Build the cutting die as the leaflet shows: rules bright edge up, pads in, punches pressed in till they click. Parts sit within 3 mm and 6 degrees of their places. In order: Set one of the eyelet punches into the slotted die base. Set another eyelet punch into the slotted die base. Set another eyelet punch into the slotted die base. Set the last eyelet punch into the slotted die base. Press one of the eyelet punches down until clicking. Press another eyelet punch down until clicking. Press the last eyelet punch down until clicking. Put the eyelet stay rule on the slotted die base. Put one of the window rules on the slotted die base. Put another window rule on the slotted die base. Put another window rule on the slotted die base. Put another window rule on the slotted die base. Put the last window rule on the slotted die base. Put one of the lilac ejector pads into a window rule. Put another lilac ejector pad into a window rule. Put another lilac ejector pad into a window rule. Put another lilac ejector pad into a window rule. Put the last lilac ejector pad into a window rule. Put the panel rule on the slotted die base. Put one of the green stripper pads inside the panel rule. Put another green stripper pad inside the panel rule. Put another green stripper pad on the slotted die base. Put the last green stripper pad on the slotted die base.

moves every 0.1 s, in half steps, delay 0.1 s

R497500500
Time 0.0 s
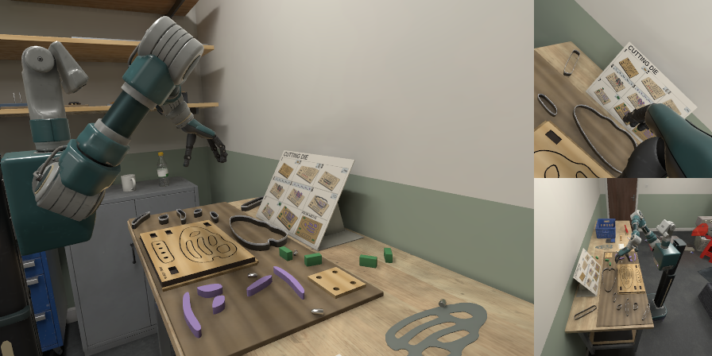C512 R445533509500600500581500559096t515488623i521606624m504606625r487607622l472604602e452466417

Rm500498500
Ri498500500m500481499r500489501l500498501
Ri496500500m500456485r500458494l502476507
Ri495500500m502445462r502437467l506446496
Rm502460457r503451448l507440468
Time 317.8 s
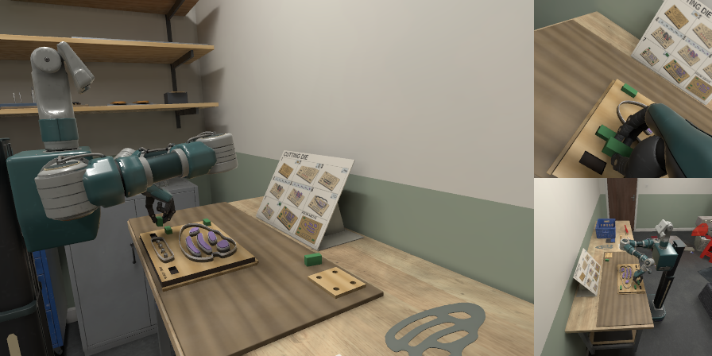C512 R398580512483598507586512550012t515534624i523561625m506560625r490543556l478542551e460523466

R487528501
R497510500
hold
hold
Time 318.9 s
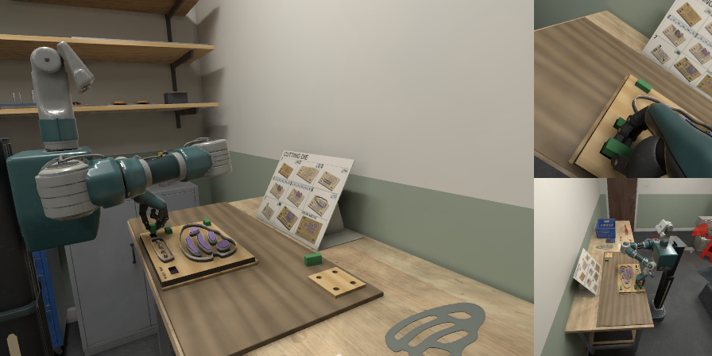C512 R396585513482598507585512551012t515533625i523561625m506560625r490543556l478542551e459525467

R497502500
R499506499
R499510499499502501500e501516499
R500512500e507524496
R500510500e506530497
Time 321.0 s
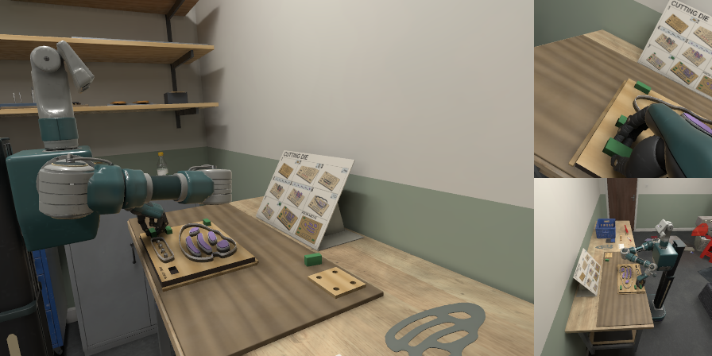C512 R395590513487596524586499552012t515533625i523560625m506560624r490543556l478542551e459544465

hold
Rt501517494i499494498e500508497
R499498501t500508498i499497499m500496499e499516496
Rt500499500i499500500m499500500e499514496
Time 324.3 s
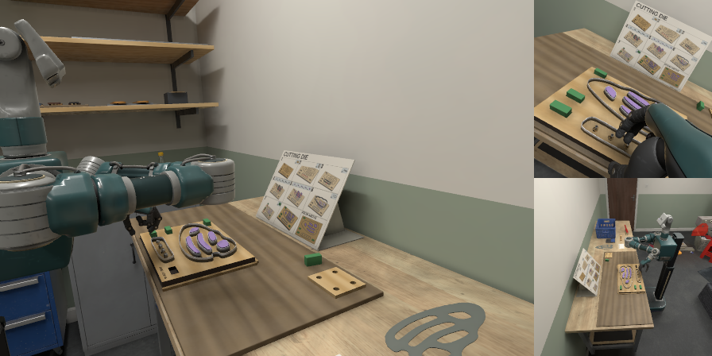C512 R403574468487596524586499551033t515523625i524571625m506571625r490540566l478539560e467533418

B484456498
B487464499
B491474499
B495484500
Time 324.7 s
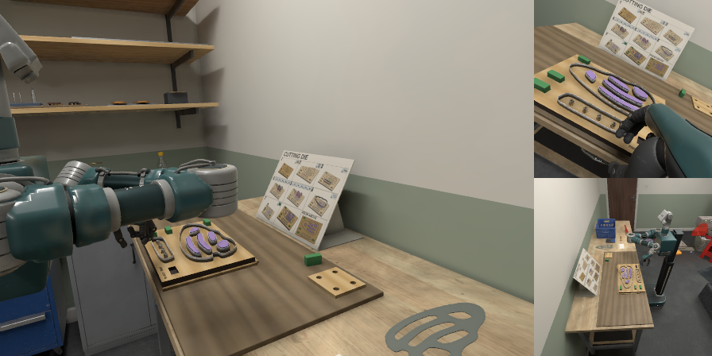C512 R406574448487596524586499551033t515523625i524571625m506571625r490540566l478539560e469533401

hold
hold
hold
hold
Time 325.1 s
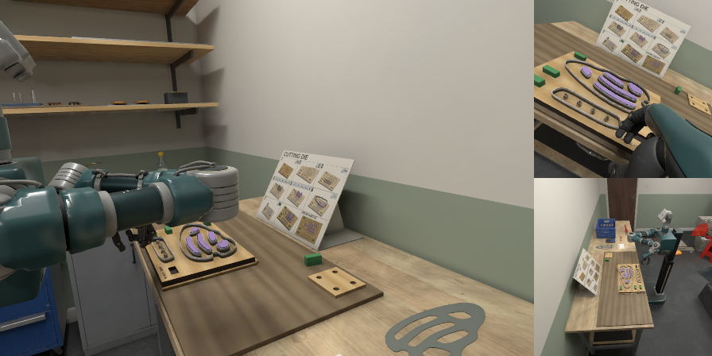C512 R407575447487596524586499551033t515523625i524571625m506571625r490540566l478539560e470533399

hold
hold
hold
hold
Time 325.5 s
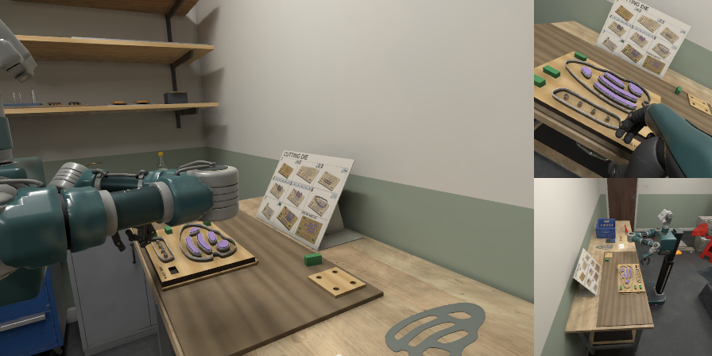C512 R407574446487596524586499551033t515523625i524571625m506571625r490540566l478539560e470533399

R497502500
R497510500e501512499
R499522499e501522499
R499524499e503526497
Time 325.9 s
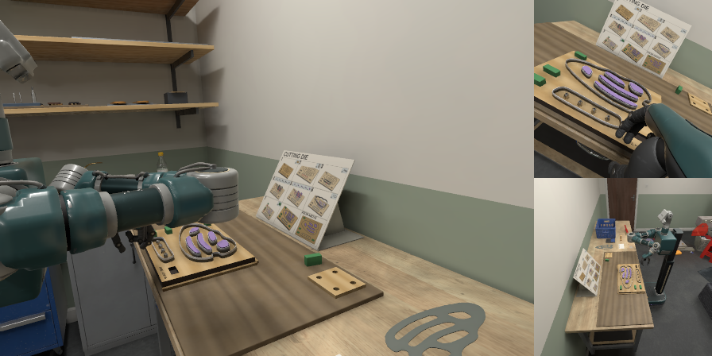C512 R406577446487596524586499551033t515523625i524571625m506571625r490540566l478539560e470535399

Re501514499
R497502500
hold
hold
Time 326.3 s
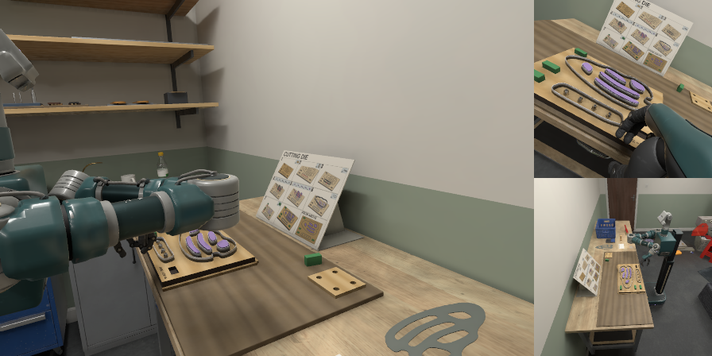C512 R406578446487596524586499551033t515523625i524571625m506571625r490540566l478539560e470537399

R530500502499490499500
R565500505496478498500e559448420
R599498506494468497500
R617496508493462496500e577490360
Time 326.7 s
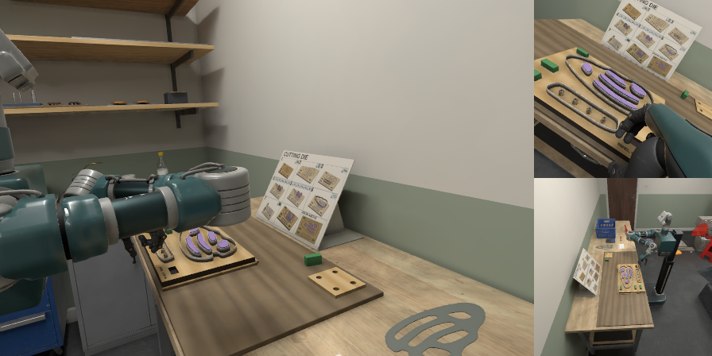C512 R418579447486597519578499562033t515523625i524571625m506571625r490540566l478539560e480530385

R628498508493458496500e561512352
R633500510495456494500
R633502510496456493500
R631500511496456493500
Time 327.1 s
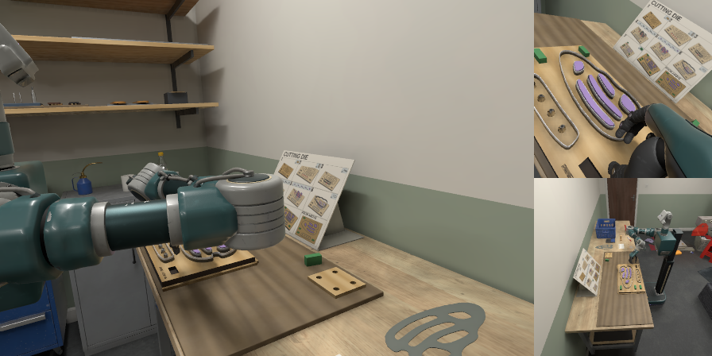C512 R446578449485598510555500583033t515523625i524571625m506571625r490540566l478539560e490531357

R631498511495456491500
R631498511497456491500
R631498511497456491500
R630500510497458491500
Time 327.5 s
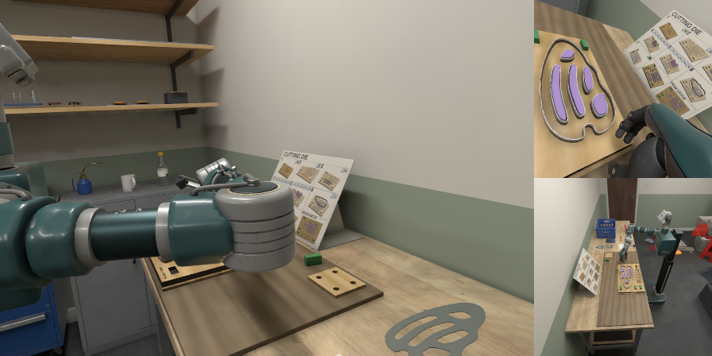C512 R474578452489599503526500597033t515523625i524571625m506571625r490540566l478539560e491531345

R628498511499456490500
R626500511499456490500
R626500511499456490500
R624502510502456490500
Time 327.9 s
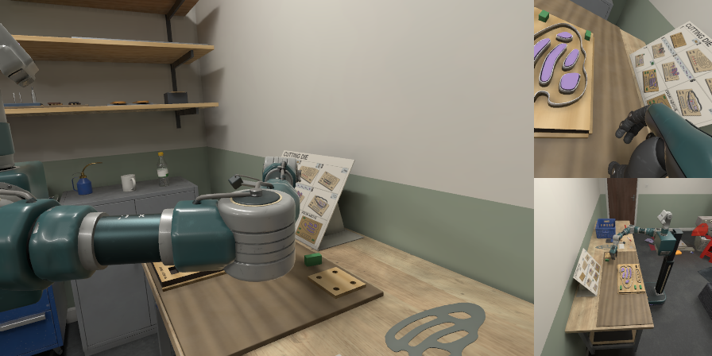C512 R503578454494600499495500600033t515523625i524571625m506571625r490540566l478539560e491535351

R612514508502460490500
R590534506500468492500
R552546503500480494500
R518548499
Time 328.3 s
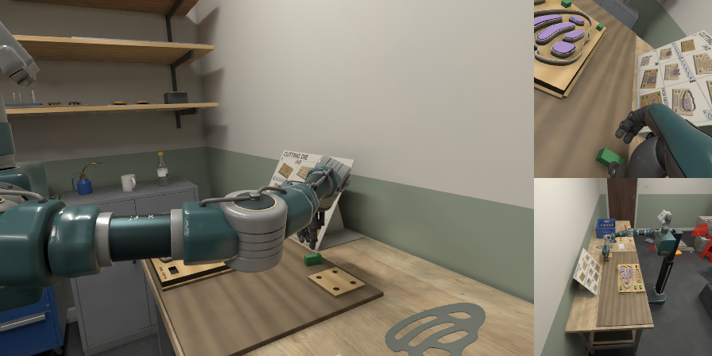C512 R522583456499600500473500596033t515523625i524571625m506571625r490540566l478539560e488539363

R500530497
R497510497500500497500
R497500500
hold
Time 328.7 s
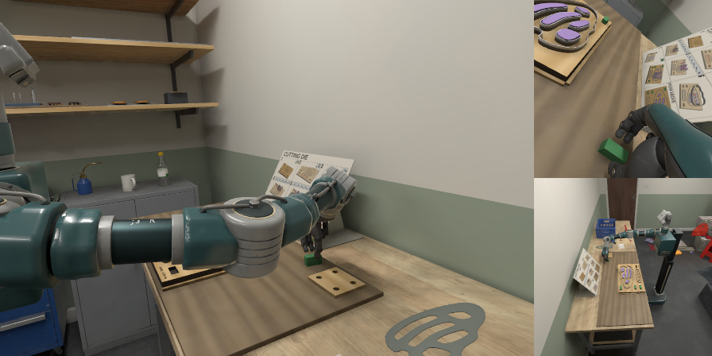C512 R523588456500600500471500596033t515523625i524571625m506571625r490540566l478539560e487542366

hold
hold
R496498501
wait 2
R497506506500502500500
R498514507500504500500t500504500i500498500m500498500
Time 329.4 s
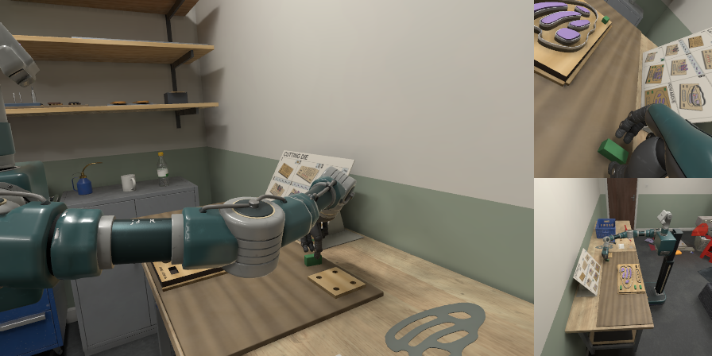C512 R523589456500600500471500596033t515523625i524571625m506571625r490540566l478539560e487542366

R497518506t500506500i500496500m500496500
R497514503t500506500i500496500m500496500
R497508500t500505500i500496500m500496500
Rt500505500i500496500m500496500
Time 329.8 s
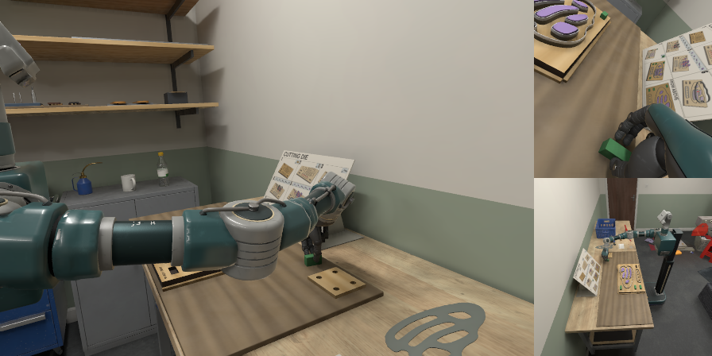C512 R523592457500600500473500596022t515529625i524566625m506567625r490540566l478539560e487544367

Rt500505500i500496500m500496500
Rt500505500i500495500m500496500
Rt500500499i500495500m500495500
Rt501505498i499499499m500499499
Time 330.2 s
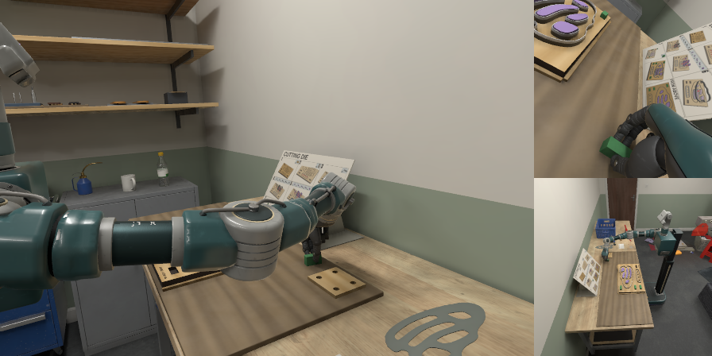C512 R523592457500600500473500596015t515532625i524562626m506562625r490540566l478539560e487544367

Rt501513496i499497498m500497498r500500498l500500498
Rt502520494i498494498m500495497r500500497l501500497
Rt502519494i499492498m500492497
Rt502517494i499491497r500500497l501501498
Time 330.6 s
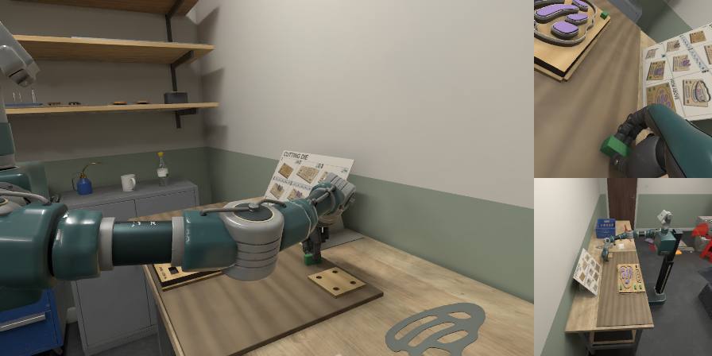C512 R523592457500600500473500596013t515535624i524563625m507563625r490540563l479539557e487544367

R496494501r500500497l501500498
R496468501l500500498
R490442501500504500500r500500497l500500498
R465436497499514499500
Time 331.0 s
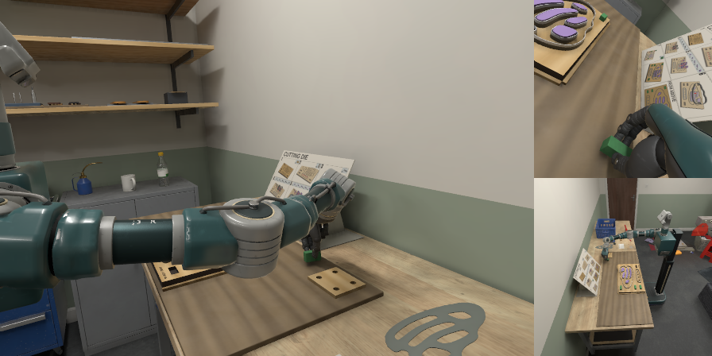C512 R523586457500600500474500596012t515535624i524562625m507563625r490540560l479540554e487541366

R437446494497526497500r500501497l500501498
R414462490497536494500e516466430
R396480491497544494500
R381494491496548496500r500501498l500501498
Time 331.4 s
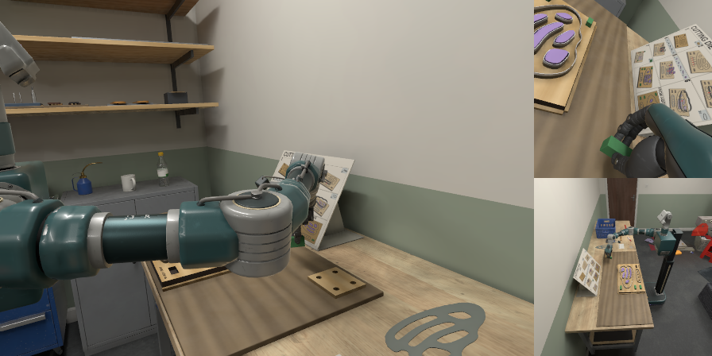C512 R506578455503600498498502600012t515535624i524562625m507563625r490541558l478541552e491534352

R374500492494550497500
R374500492494552497500
R372498492494554500500r500502499
R370498490494556500500e491470555
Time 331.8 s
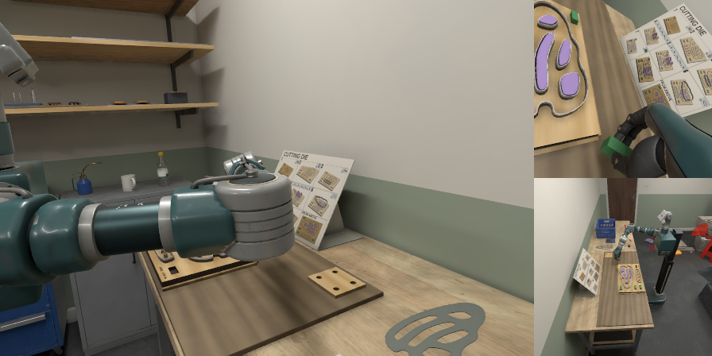C512 R480578452503600492534506594012t515535624i524562625m507563625r490542556l478542551e491527352

R370498490493556498500e486468573
R369498492493556498500e476472597
R369500492492556500500e468480607
R370500490491554503500e457488615
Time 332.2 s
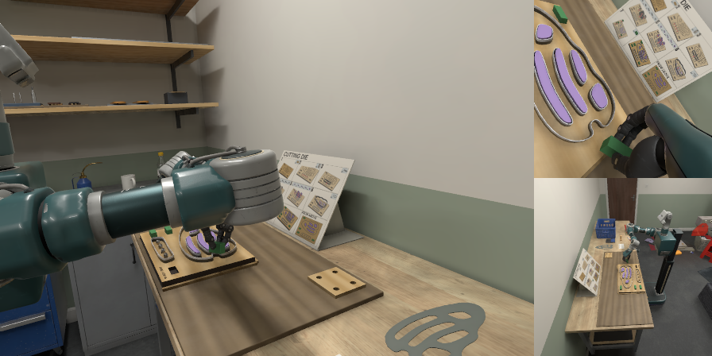C512 R453578449500599487569509572012t515535624i524562625m507563625r490543555l478542551e486522370

R379506490491550503500e450488610
R397514492493542501500e449490595
R432528495494528503500
R463532496496516501500
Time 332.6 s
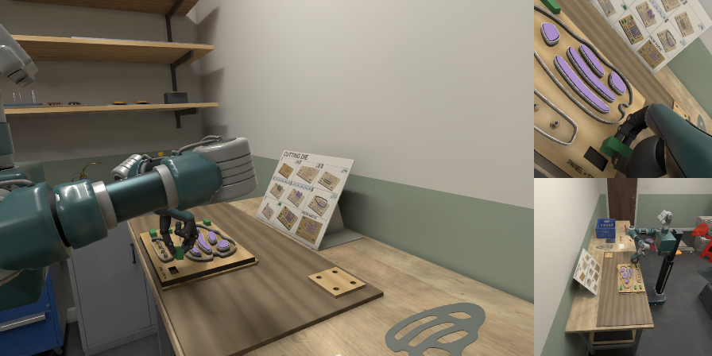C512 R432581447495599484587512548012t515535624i524562625m507563625r490543555l478542551e476521389

R486520497
hold
hold
hold
R497502500
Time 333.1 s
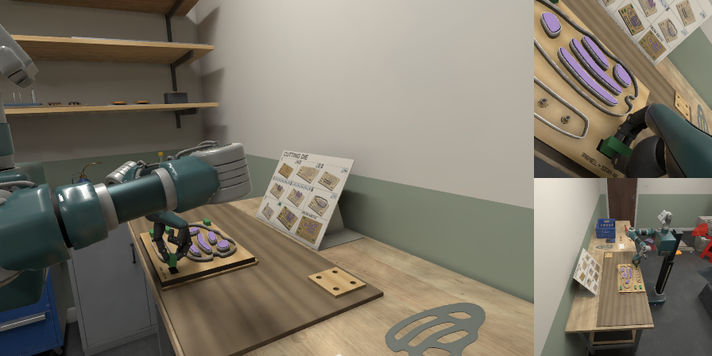C512 R430584447494598483588513546012t515535624i524562625m507563625r490543555l478542551e475522391

R500506497m499491496
R502508496500500503500
R502508496
R500508497
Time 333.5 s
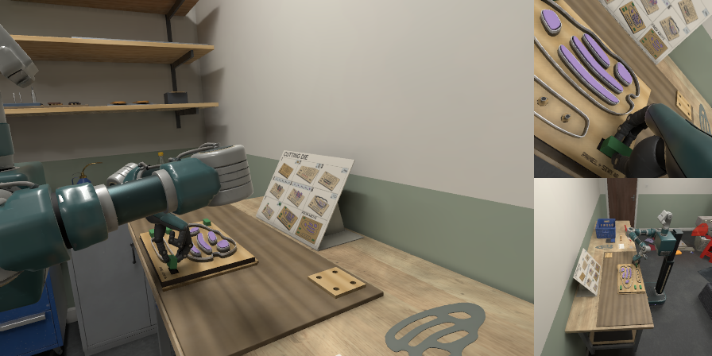C512 R431585446493598483588514546012t515535624i524562625m506562625r490543555l478542551e476523390

R499508499
R499508501
R497506503
R498504504501498499500
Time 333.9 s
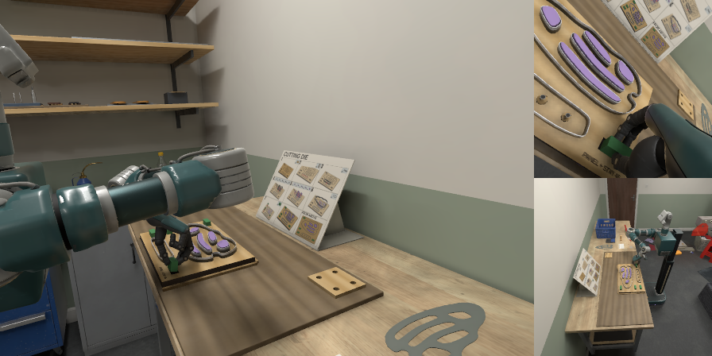C512 R431587446493598483588514546012t515535624i524562625m506562625r490543555l478542551e476524391

R496502501507498493500
R492502497515498483500
R490504493522498485500e503512500
R495504491523498495500e516520482
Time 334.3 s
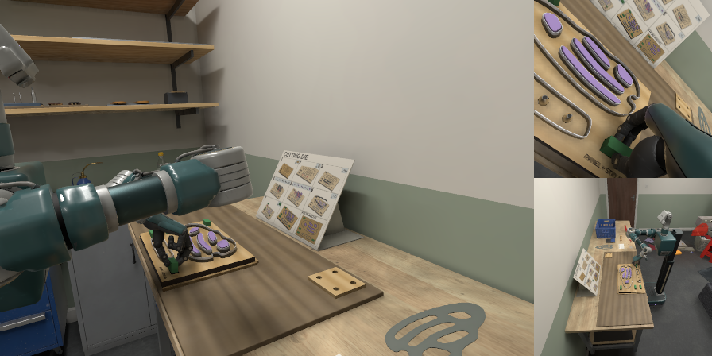C512 R430588446501600493588503548012t515535624i524562625m506562624r490543555l478542551e475525392

R500506492517500503500e513514479
R499508496
R499506499
R497506500
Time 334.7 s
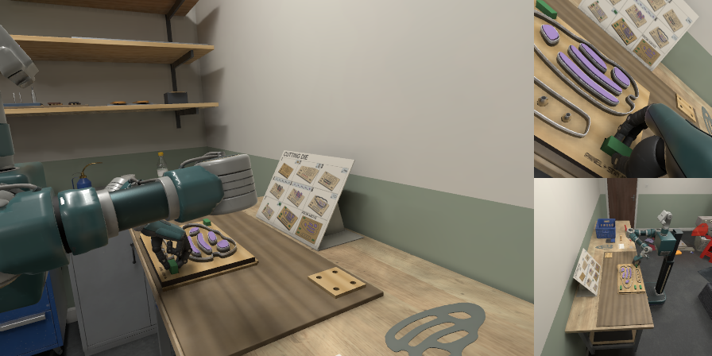C512 R431589446499600500588500548012t515535624i524562625m506562624r490543555l478542551e477527389

R497506500
hold
hold
Rt502515495m499492497
Rt501507498i499496499m500496499
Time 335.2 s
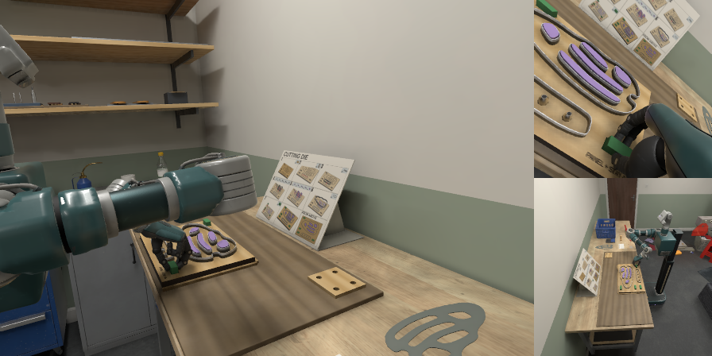C512 R431590446499600500588500548012t515535624i524562625m506562624r490543555l478542551e477527389

R497498500t500499500i500501500m501500500
Rm500501500
Rt500499500i500502500m500502500
Rt500499500i500502500m500502500
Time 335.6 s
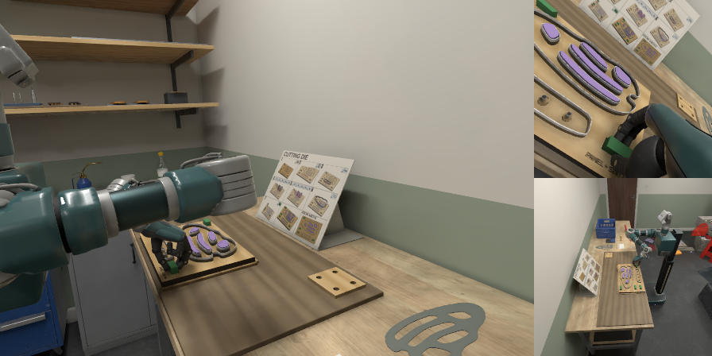C512 R431590446499600500588500548017t515533624i524564625m507564625r490543555l478542551e477527389

Rt500498500i500503500m500503500
Ri500502500
Rt500496500i500501500m500501500r500499502l500499501
Ri500499500m500499500r500498506l501498505
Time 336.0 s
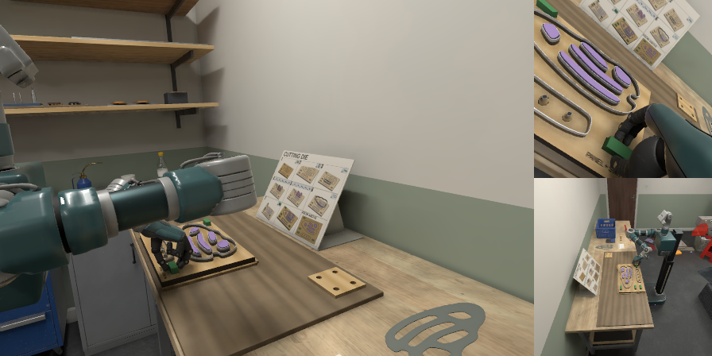C512 R431590446499600500588501548022t515530624i524567625m507567625r490543556l478541551e477527389

Rt500497500m500499500r500498504l500499504
R499494499r500497504l500500504
R499470499r500498504l500499504e503476494
R497440500t500497500i500503500m500503500l501499504e495434494
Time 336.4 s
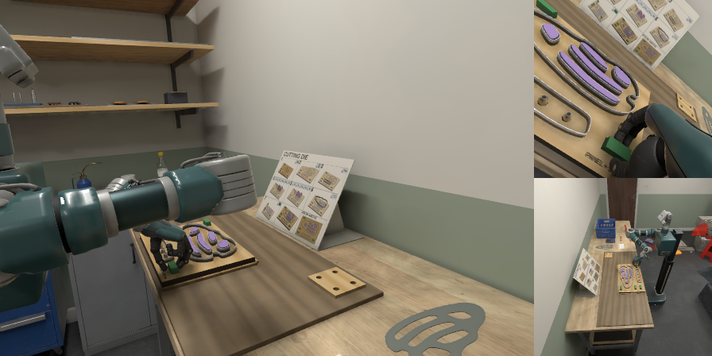C512 R431587445499600500588501548023t515527624i524566625m507566625r490539562l478540557e477525389

R499410501t500492500i500509500m500509500e492404486
R496390501500498500500t500487500i500514500m500514500r500500502e488394476
R500378503500492500500t500483500i500516500m500516500l500500501e493406463
R504386504500484500500t500482500i500517500m500517500r500501501e492410450
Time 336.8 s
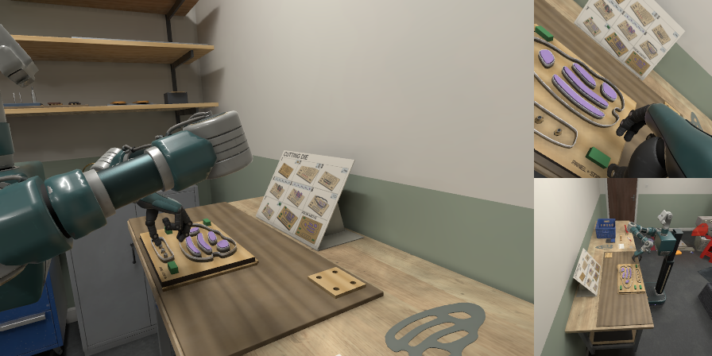C512 R431565446500600500586500550050t515515625i524580625m507580625r490539565l479539559e475505384

R510428507500470500500t500482500i500517500m500517500r500501501e505444446
R515472510500458500500t501482499i500517500m500517500e520490451
R515496510500460500500t501485498i499511500m500515500
R511500509500470500500i499506500
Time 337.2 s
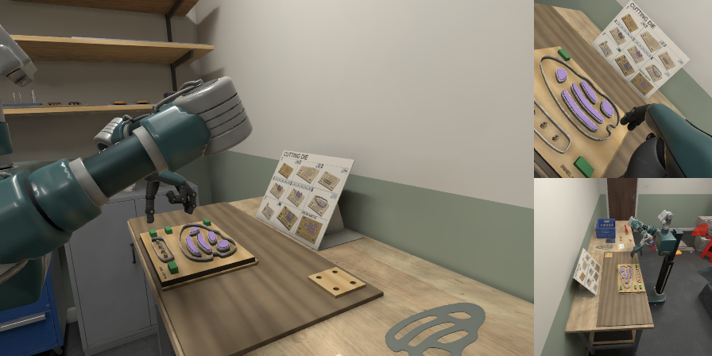C512 R434556448500600500571500570095t515492624i524602625m507602625r490540566l478539560e478499374

R503500506500484500500t500496499i500504499
hold
hold
hold
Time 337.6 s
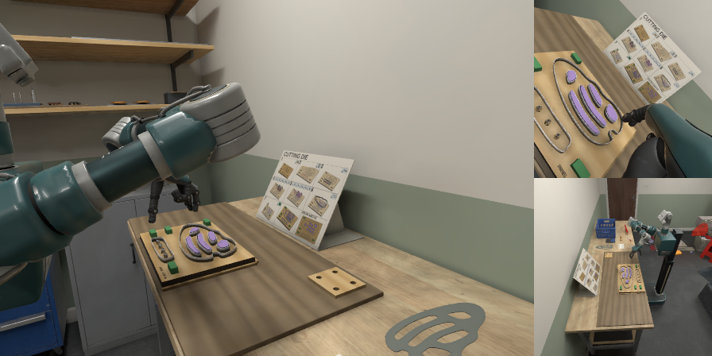C512 R435556448500600500566500575096t515488623i524604625m507606625r490540566l478539560e479500372

hold
hold
R497502500
hold
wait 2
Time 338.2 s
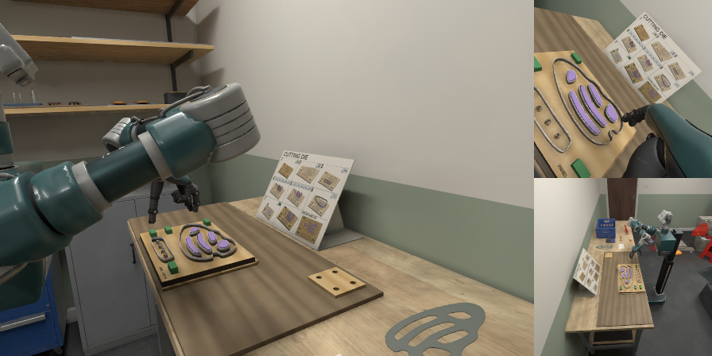C512 R435556448500600500566500575096t515488623i524604625m507606625r490540566l478539560e479500372

hold
hold
hold
hold
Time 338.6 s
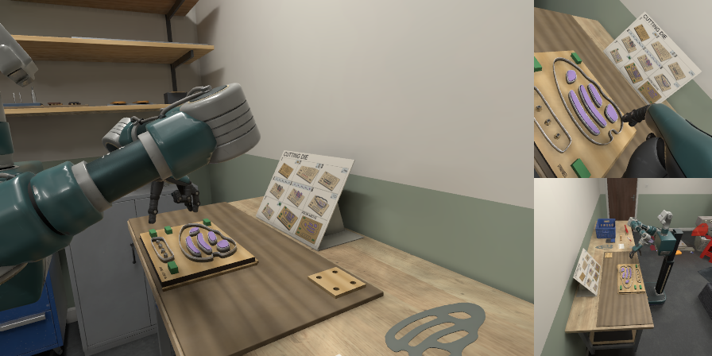C512 R435556448500600500566500575096t515488623i524604625m507606625r490540566l478539560e479500372

hold
hold
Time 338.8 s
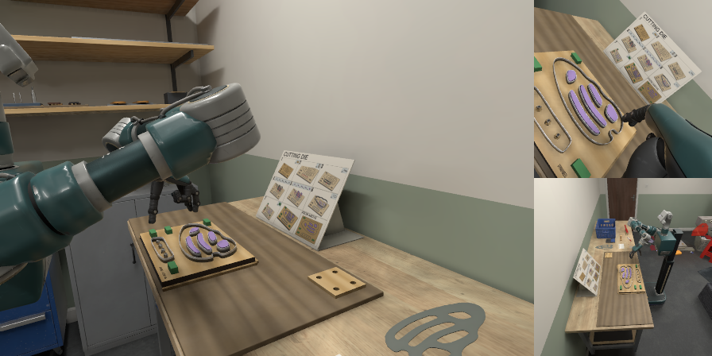C512 R435556448500600500566500575096t515488623i524604625m507606625r490540566l478539560e479500372

hold
hold
hold
hold
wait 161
done
